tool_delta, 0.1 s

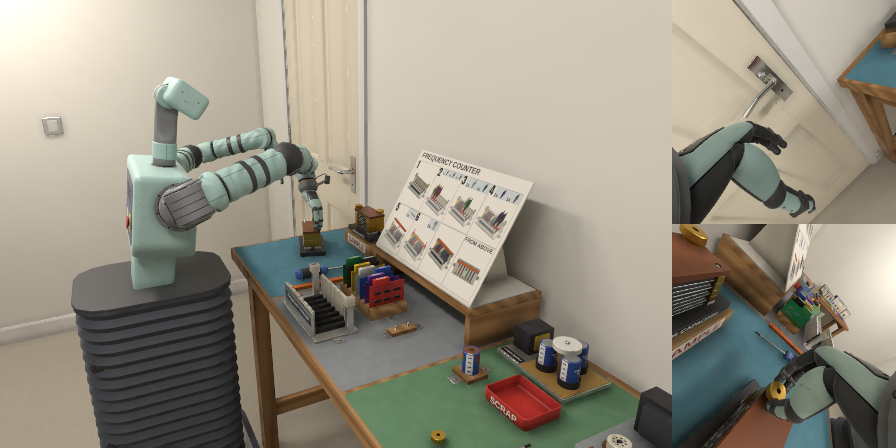R -75 562 1585, 0 100 0, 25 0 -97, 18, tips 11 23 104, 18 54 105, 4 52 104. L -188 511 1985, 0 100 0, -91 0 -41, 66, tips 13 0 104, 18 -78 105, 3 -79 106. Base. Camera 658, -1 33 94, 100 2 0

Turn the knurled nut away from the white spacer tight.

R500501499500500557485t506517495i499492498m500498500 L501500500500500500500t500500500i500501500m500500500 B500500500
